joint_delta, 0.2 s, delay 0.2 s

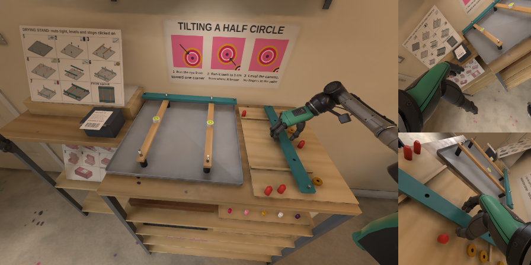R joints 49 60 -34 54 102 -88 -91, 486 -481 33, 1 0 -100, 29 96 0, 51, tips 15 14 124, 24 80 125, 6 80 125, -9 40 66, -21 39 60. L joints 57 105 -44 130 98 -54 9, 398 323 218, 0 -1 -100, -93 37 0, 96, tips 15 12 123, 21 -106 124, 4 -106 125, -13 -107 122, -28 -104 102. Torso joints 280. Base. Head -15 38. Camera 121 -22 490, 70 -20 -68, -26 -97 2

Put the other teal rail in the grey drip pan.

R504497498493498495497480t500510500i500490500m500490500r500500500l500500500 B500500500 E499500
